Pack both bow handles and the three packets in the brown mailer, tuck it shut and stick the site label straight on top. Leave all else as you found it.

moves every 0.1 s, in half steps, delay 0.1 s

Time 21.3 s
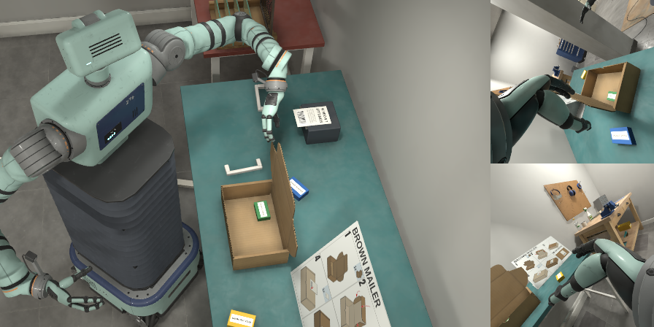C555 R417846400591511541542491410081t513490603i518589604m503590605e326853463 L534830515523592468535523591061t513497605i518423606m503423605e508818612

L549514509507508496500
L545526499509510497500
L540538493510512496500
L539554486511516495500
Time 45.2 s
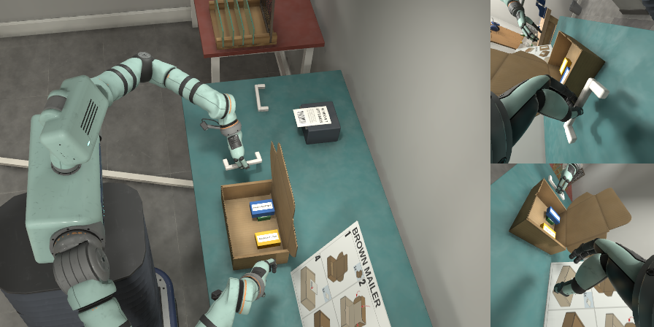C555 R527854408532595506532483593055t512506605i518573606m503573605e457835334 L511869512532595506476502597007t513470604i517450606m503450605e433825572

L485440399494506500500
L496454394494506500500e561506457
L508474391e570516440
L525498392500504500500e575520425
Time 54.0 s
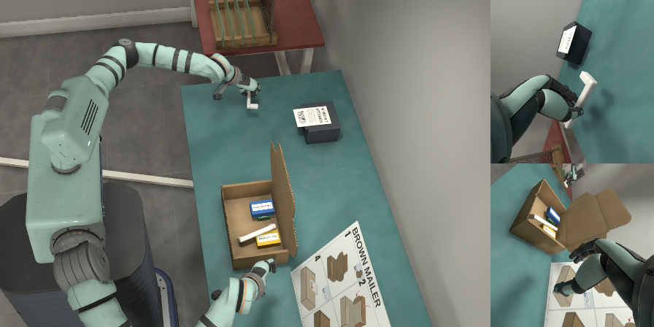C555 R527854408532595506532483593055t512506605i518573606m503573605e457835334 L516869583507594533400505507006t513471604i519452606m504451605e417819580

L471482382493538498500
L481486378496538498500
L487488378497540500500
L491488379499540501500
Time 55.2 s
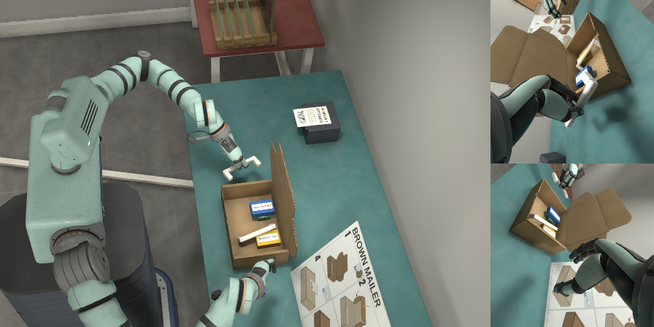C555 R527854407532595506532484593055t512506605i518573606m503573605e457835334 L509861500530595512445507583006t513471605i520452605m503451606e439827568

L515494382503538497500
L528498386504536496500t503480492
L542504395507532496500
L545514414509526495500e561512416
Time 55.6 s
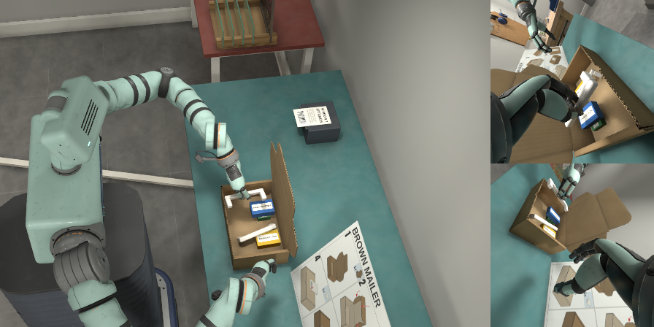C555 R527854407532595506532484593055t512506605i518573606m503573605e457835334 L513861477533594507468505595006t513471605i520453605m503451606e452829556

L539528436506518495500
L525536460504512496500
L513538482
L504538496500502497500
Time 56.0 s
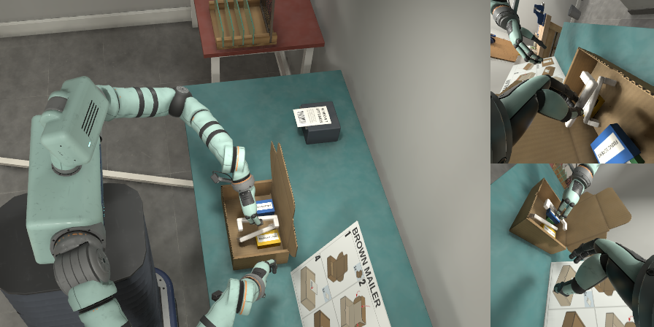C555 R527854407531595506532483593055t512506605i518573606m503573605e457835334 L522868461537593507483500599006t513471605i520452605m503451606e462832541

L499536501
L497524503
L499508501
Lt504480492i497514494
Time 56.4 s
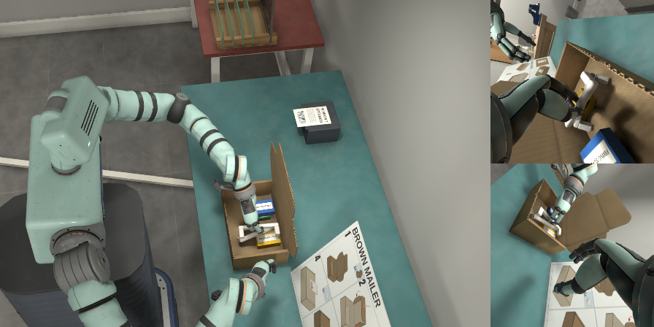C555 R527854407532595506532483593055t512506605i518573606m503573605e457835334 L523875461538592506484500599006t513471605i520453605m503451605e461836539

hold
hold
Li499513495
hold
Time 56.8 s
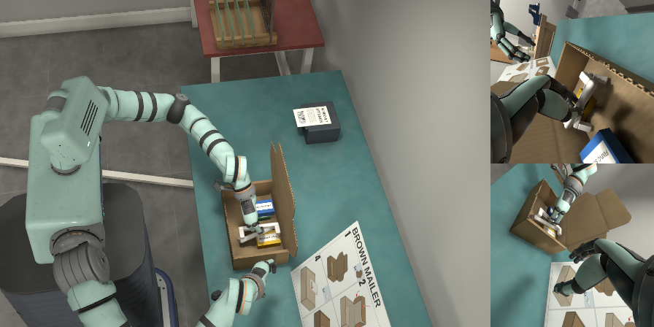C555 R527854407532595506532483593055t512506605i518573606m503573605e457835334 L523876461538592506484500599006t513471605i517452605m503452605e460836539

Rt500499500i500501500m500501500 Lt503481493i500511496m501505498
R504484513497490500500t500493500i500507500m500507500 Lt501491497i500505498m500503499
R512466527497476500500t500490500i500510500m500510500 Lt500501500i499500500m499500500
R523450542499458501500e565476537 L499498501t500501500i499499500m500499500
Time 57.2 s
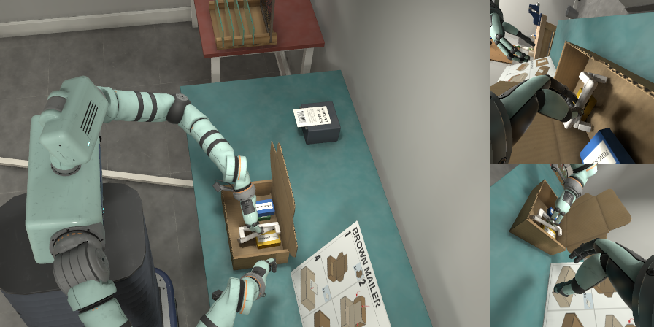C555 R527853408531595506529484594058t512504605i518574606m503574605e459834334 L523875461538592506484500599007t513472605i517452606m504452605e460836539

R531436556499444501500e586470559 Lt500501500i500498500m500498500
R536430565501434501500e598462578 L497480503t500501500i500497500m500497500
R537432569504428504500e597456595 L497458503t500503500i500495500m500496500
R537438569507430504500 L494436514499504501500t500505500i500493500m500494500
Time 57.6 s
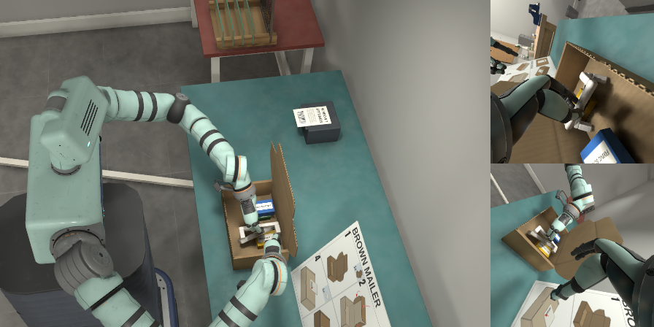C555 R534841420525595517490485598075t512496605i518583606m503583605e476827346 L523874461538592506484500599011t513474605i517450606m503450605e461835539

R535448566510434505500 L491420531499508501500t500503500i501495500
R527460555513444505500 L481418553498516504500
R520470542511458503500 L476420577496524507500
R509484524504478502500 L483420590491528508500
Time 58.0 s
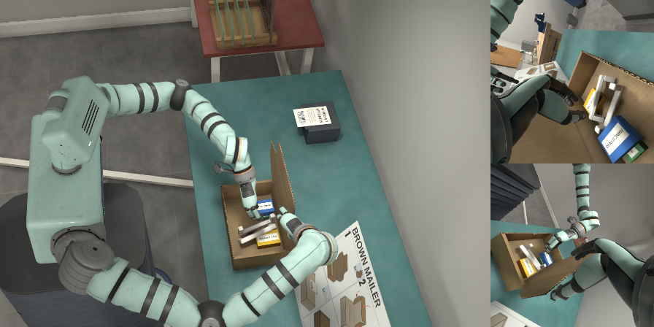C555 R542830434508594534444476579075t512496605i518583606m503583605e493815370 L521859467537593503491500600021t513478605i517444606m503444605e461826547

R501494507500494500500 L494420596490530510500e476462547
R499496499 L511418594488532511500e491464525
L528418589486532511500
L541420585483532511500
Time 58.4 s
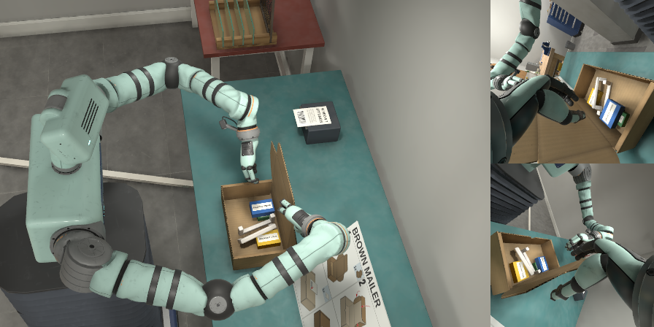C555 R543828438504593536436474572075t512496605i518583606m503583605e495811377 L520842487530595489513508599021t513478605i518444606m503444605e456816558

L548426581483532511500
L545436565486526508500e550456451
L535450546489518505500e547470445
L519470526494512503500e533482456
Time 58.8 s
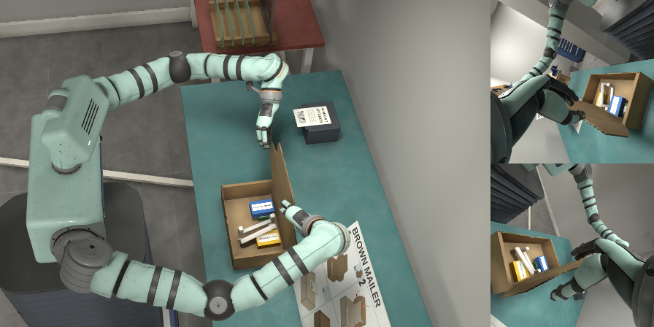C555 R543828438504593536436474573075t512496605i518583606m503583605e495811377 L529826504518594470534522592021t513478605i518444606m503444605e463807553

L504488510499504501500
hold
hold
hold
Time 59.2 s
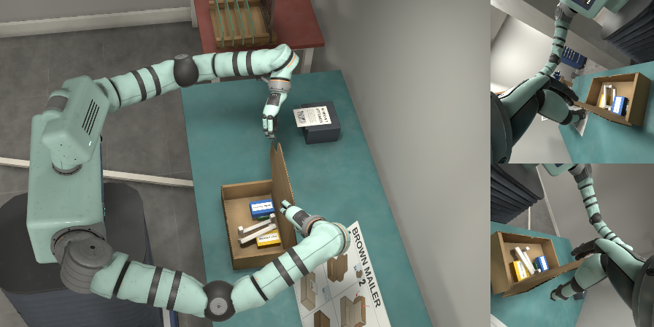C555 R543828437504593536436474573075t512496605i518583606m503583605e495811377 L532823507515593467538526589021t513478605i518444606m503444605e467804548

hold
L502508482t500502500i500497500m500497500
L503518465t500508500i500492500m500492500e515524472
L501522460t500513500i500487500m500486500
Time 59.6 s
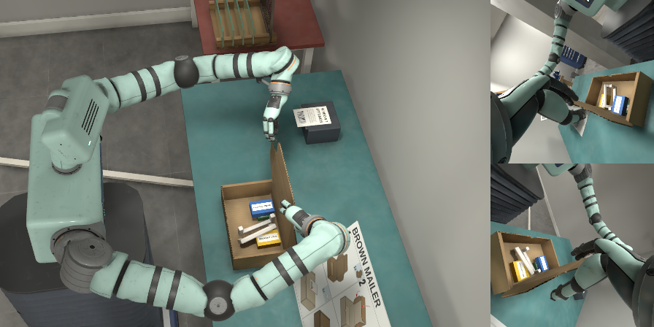C555 R543828438504593536436474573075t512496605i518583606m503583605e495811377 L533825503515593467538526589026t513480605i518441606m503441605e468807546

L503520465t500517500i500483500m500483500
L501510477t500519500i500482500m500482500
Lt500515500i500486500m500486500
Lt500509499
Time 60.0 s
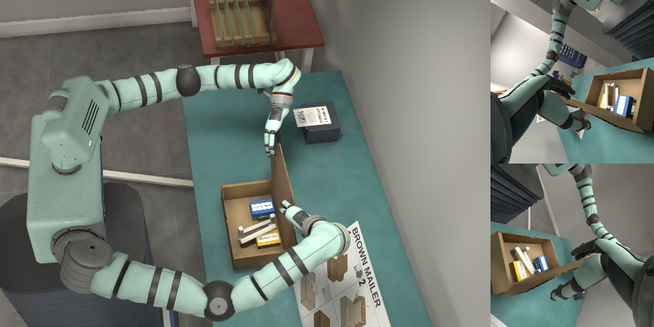C555 R543828437504593536436474573075t512496605i518583606m503583605e495811377 L534828498515593467537525589062t513498605i518423606m503423606e469810543

L496496501500500500500
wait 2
Lt500501500
R494496500
hold
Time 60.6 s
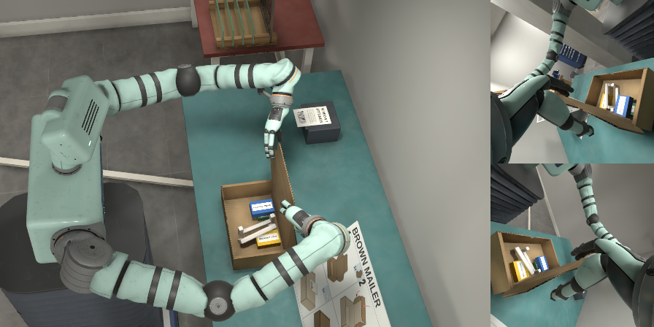C555 R543828437504593536436474573075t512496605i518583606m503583605e495811376 L533828499515593467537525589073t513504604i518418606m503418605e469810543

hold
L496498501
hold
R499504499t500505500i500496500m500495500 L496504501t500495500i500503500m500505500
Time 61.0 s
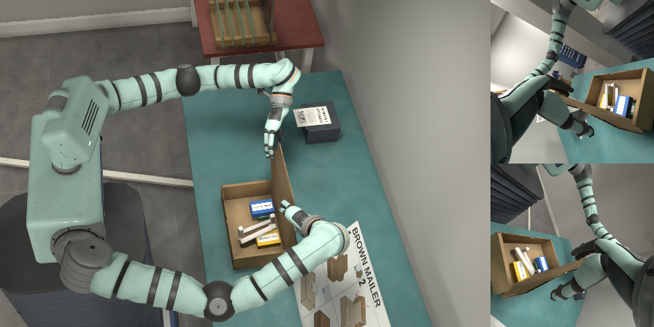C555 R543828437504593536436474573075t512496605i518583606m503583605e495811376 L533828499515593467538525589074t513504605i518418606m503418605e469810544

R499516496 L497516503
R499530496i500496500 L497530503i500503500
R499540496t500504500i500496500m500495500 L498540504t500496500i500503500m500505500
R499542496t500504500i500496500m500495500 L497540506t500496500i500503500m500505500
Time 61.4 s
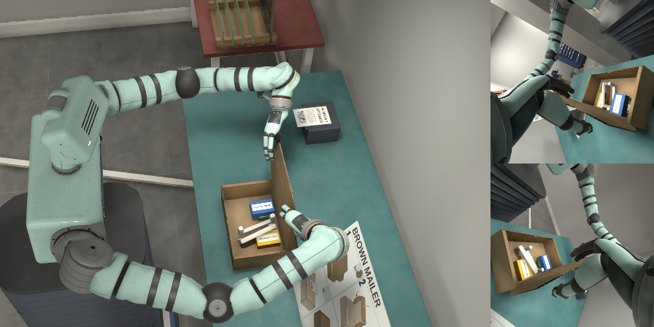C555 R543835437504593536436474573064t513501605i518578606m503577605e495815376 L533835500515593467538526589064t513499605i518422606m503423605e468813543

R499538496t500504500i500496500m500495500 L497538506t500496500i500503500m500505500
R496526496500512500500t500504500i500496500m500495500 L494526503500490500500t500496500i500503500m500505500
R490510495500530500500t500504500i500496500m500495500 L490510501500470500500t500496500i500503500m500505500
R487500495500542500500t500504500i500496500m500495500 L486500500501458499500t500496500i500503500m500505500
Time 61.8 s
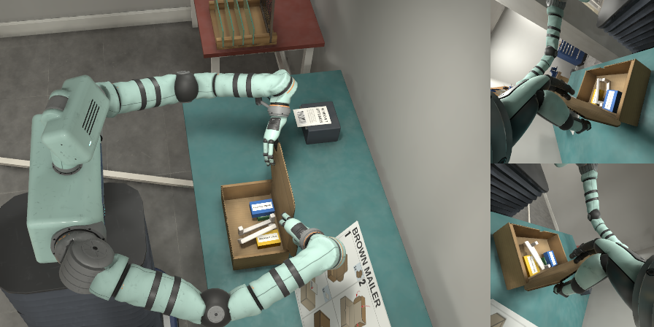C555 R544841436506593536442474577055t513505605i517573606m503572605e493819375 L533841500517593468532526591056t513495605i518425606m503428605e466817544

R483496497500544500500t500504500i500496500m500495500 L482498498500456500500t500496500i500503500m500505500
R483498497501544499500t501504500i500496500m500495500 L483498497499456499500t500496500i500503500m500505500
R484500498501546499500t501504500i500496500m500495500 L486498497499454499500t501496500i500503500m500505500
R486500500500548500500t501504500i500496500m500494500 L486498497500450500500t501496500i500503500m500506500
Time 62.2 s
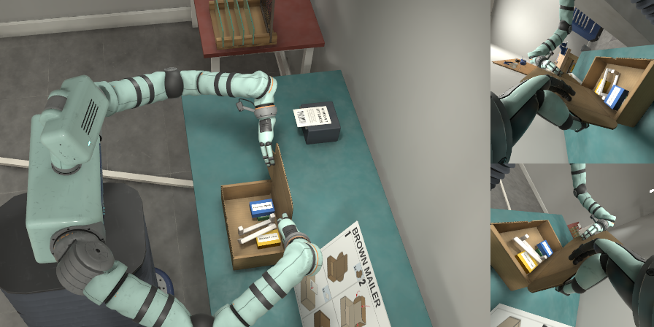C555 R541842435518593531471475592047t511509605i517569606m504568606e486827363 L530842500527593476500525597048t511491605i518428606m504432606e456824554

R486498502501550501500t502504500i500495500m500494500 L487498495500448500500t502496500i500504500
R483498505501538499500t502504500i500495500m499494500 L486498491499462499500t502496500m499506499
R481498506502514496500t502504500i500494500m499494499 L483496488499484496500t502496500i500504499m499506499
R480496508503500494500t502504500i500494500m499494499 L485496487499500493500t501496500i500505499m499506499
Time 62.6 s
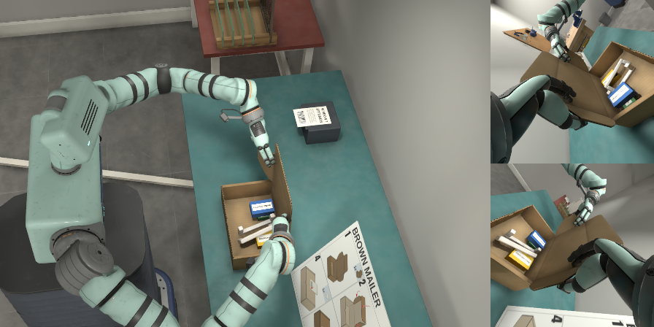C555 R538842436528593525499474597037t511512604i517562606m503561606e480831354 L528842498534593486470525592040t511488604i518433606m504438605e448827561

R481496509503496494500i500494500m500494500 L486496485499506493500i500505500m500505500
R484496512503494494500t501505500i500494500m500495500 L488496484500506494500t501500500i500505500m500504500
R487496512503494494500t501500500i500494500m500495500 L491496484500506494500i500504500m500504500
R488496511502494496500i500494500m500495500 L492496486500506494500i500505500m500505500
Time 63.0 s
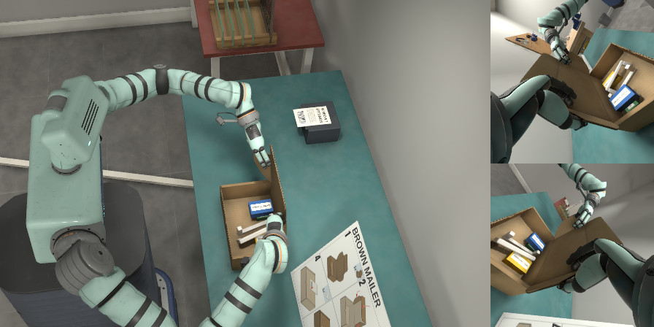C555 R535842438531591528495473596031t511512605i517556606m503555605e479832354 L526842496538591484475526593036t511489604i518438605m504443605e447829561

R491496511500494494500t502501500i500494500m500495500 L495496489500506494500t502498500i500504500
R494496511502494493500i500494500m500495500 L498496489499506493500t502498500i500504500m500504500
R495496510503494494500t502503500i500493500m500495500 L499496490499506493500i500505500m500505500
R496496507502494496500i500493499m500495500 L499496493500506494500
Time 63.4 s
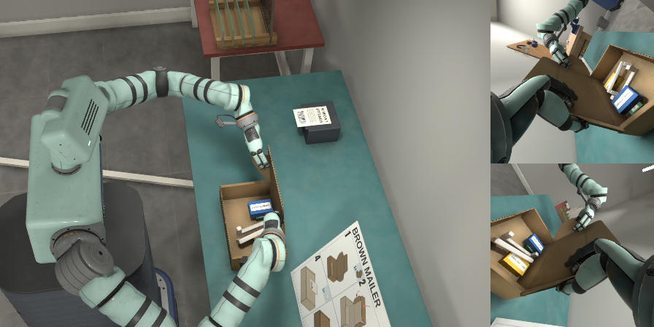C555 R534841440534589530489472595028t511509604i517549606m503549605e478834355 L526841494541589482480528594034t511493604i518443605m504448605e447830560

R498498504502496496500i500493499m500495500 L499498496500504497500t502497500i500504500m500504500
Ri500496499m500497500 Li500505500m500505500
R497498500t502514499i500494498m500498499 Li500505500m500505500
Rt503525496i499489494m500496497 Li500505500m500505500
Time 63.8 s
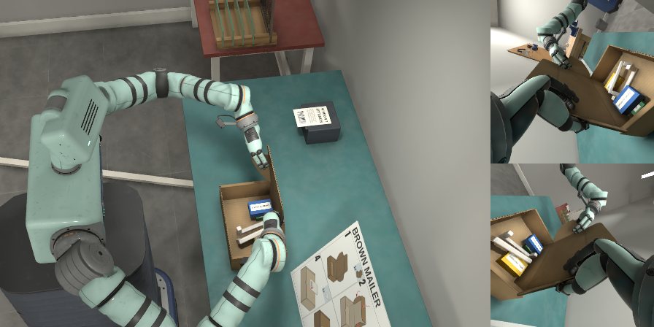C555 R534841440535588532486471595022t511508604i517542605m503544605e478835355 L526841493543589481483528594030t511494604i518448605m504454605e447831560

Rt504532493i499486492m501494496 Li500505500m500504500
Rt504527493 Li500505500
R497496503500498500500t504524493i499491497m501491497 Li500505500
Ri499492497m500489496 Lt502491500i500504499m500501499
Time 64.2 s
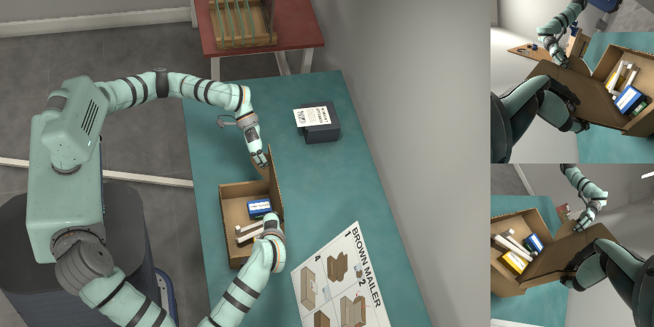C555 R534842440535588532486471595002t511522603i516532600m504542603e478835355 L526841493542589481483528594025t511494604i518454606m504458605e447831560

Rt504522493i499490495m499489496 Lt503480498i499508496m500504497
Rt505525491i498491494m499488495 Lt503470495i499512493m500507496
Rt505527491 Lt504469493i499512493m500507496
Ri499493495m500491495 Lt504472493i499509496m501507498
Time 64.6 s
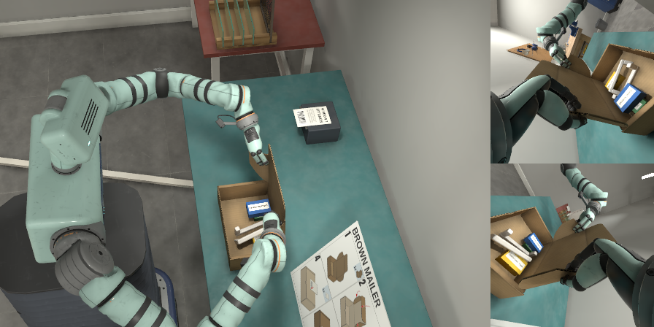C555 R534841440535588532486472595000t510521604i516530600m504537604e478834355 L526842494542589482483528594004t512481603i517467599m503462603e447831560

Rm501492495 Li499507498m502510496
Lt502479494i499508498m502511495
Lt501477493i498510495m502511494
Lt502476492i498510494
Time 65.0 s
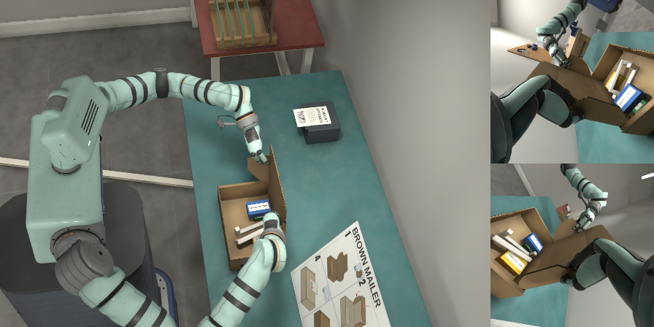C555 R534841440535588532486472595000t510522604i516531601m503538605e478834355 L526842493543589481483528594000t513479604i517469601m504463604e447831560

Lt502474491
Rt506526491i498490494
R494500503500500497500 L496498498500502497500
R477504505500498489500 L482502490502502487500
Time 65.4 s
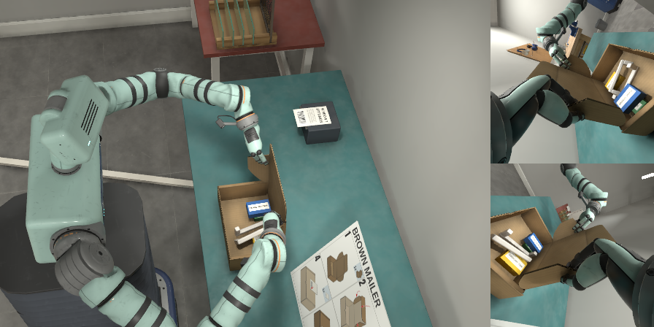C555 R534841440535588532486472595000t511522604i517531601m503538605e478834355 L526842493543589481483528595000t512479604i516470601m504464604e447831560

R459512509502496479500 L465510480505502476500
R449518507504494472500 L455516479507504472500
R448524503502492470500 L452522481507506472500t503473491i498510494m501506496
R450530500502494470500t504526490i498488492m501496497 L452528484507506472500
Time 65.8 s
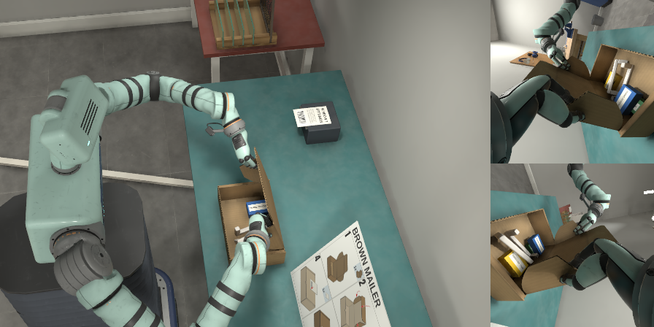C555 R526844441549580534478474594000t512522604i517532602m504534603e472840352 L519844490557581484490526596000t512479604i517469601m504467602e440836561

R453536497504494472500 L455532487508506471500i498511493m500504498
R456540497502494473500 L458538490508506471500
R462544497501494472500m501497499e431552502 L462542489507504472500t502473491i498512492m500503498
R466548499501496472500e429552506 L466544490508504473500
